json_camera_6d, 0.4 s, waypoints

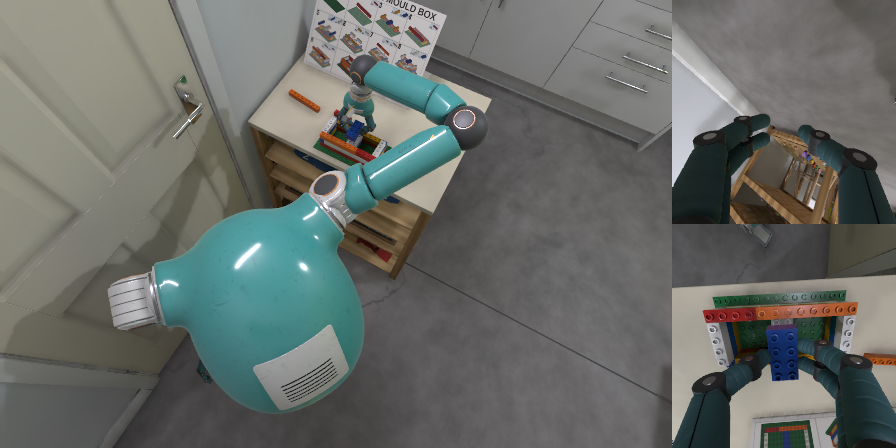R 58 -289 1184, -5 38 92, -87 -48 15, 26, tips 0 -22 145, 12 21 146, -12 21 146. L -458 571 1481, 4 95 31, 78 -22 59, 30, tips 0 24 146, 12 -23 147, -12 -23 147. Base. Camera 1828, 2 -40 -91
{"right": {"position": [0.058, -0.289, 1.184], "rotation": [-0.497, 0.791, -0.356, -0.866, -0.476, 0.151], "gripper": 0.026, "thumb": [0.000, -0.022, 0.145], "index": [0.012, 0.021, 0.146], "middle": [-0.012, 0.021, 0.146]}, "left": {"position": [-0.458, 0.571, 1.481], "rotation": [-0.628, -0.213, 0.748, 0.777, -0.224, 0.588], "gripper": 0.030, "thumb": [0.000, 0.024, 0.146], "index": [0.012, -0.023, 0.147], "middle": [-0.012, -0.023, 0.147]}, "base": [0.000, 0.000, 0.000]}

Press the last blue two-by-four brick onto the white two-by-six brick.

{"right": {"position": [0.059, -0.288, 1.188], "rotation": [-0.496, 0.792, -0.355, -0.867, -0.475, 0.151], "gripper": 0.011, "thumb": [0.000, -0.007, 0.140], "index": [0.012, 0.008, 0.143], "middle": [-0.012, 0.009, 0.142]}, "left": {"position": [-0.458, 0.571, 1.481], "rotation": [-0.628, -0.213, 0.749, 0.777, -0.224, 0.588], "gripper": 0.030, "thumb": [0.000, 0.024, 0.145], "index": [0.012, -0.023, 0.146], "middle": [-0.012, -0.023, 0.146]}, "base": [0.000, 0.000, 0.000]}
